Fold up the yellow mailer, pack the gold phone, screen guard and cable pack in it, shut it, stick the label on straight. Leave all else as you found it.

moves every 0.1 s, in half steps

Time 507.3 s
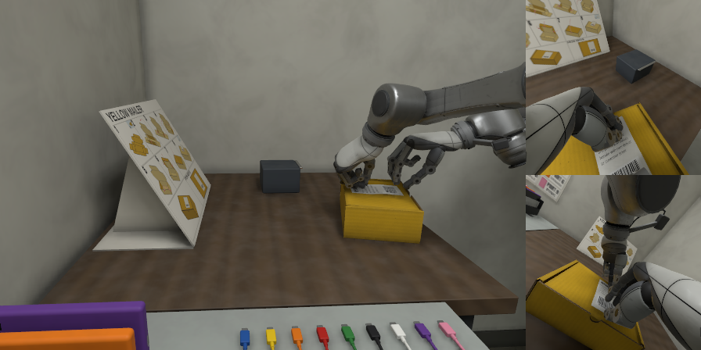C515 R584555445459591510411458518009t516538634i526563636m507564635r489543571e685535501 L561558452539581543592470473000t517457633i525446635m506452630r489455565e613490351

R518482499503500516500t501504500i500494500m500495500e511500514
R503474506502496522500t501504500i500494500m500495500
R483478509503496528500t501504500m500495500
R467492510503498530500t501504500m500495500
R461510507505498526500t500504499i499496499m500498499
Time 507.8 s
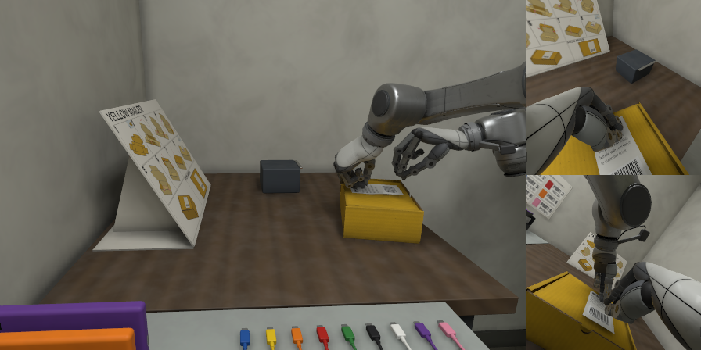C515 R582550447441580511421440515000t517544635i526556636m507556635r489543571e686534506 L561558452539581543592470473000t517457633i525446635m506452630r489455565e613490351

R463522507503498518500t501512496i498493497m500495497r500500497
R470526505502500510500t502519493i498490496m499492496
R483526505t501511496i499494497m499496498r500500497
R492524501t500503499i499498499m500500501r500500497
R496522501t500502499r500500497
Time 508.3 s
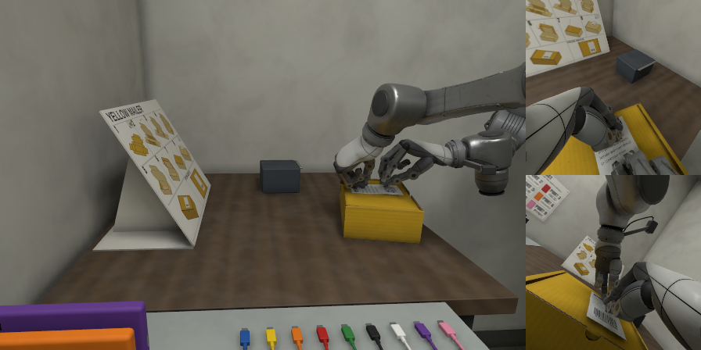C515 R575556448434574513427433513000t518547634i527555636m506553634r489543568e682533506 L561558452539581543592470473000t517457633i525446635m506452630r489455565e613490351

R500516500t500502499i499498499r500500497e492496503
R502514500t501504498i499495498m500498498r500501498
R509512496t502510496i498491497m499494497
R519508492t503515493i497489495m499492495r500501498
R527504491t503514494i497489496m499492496r500501498
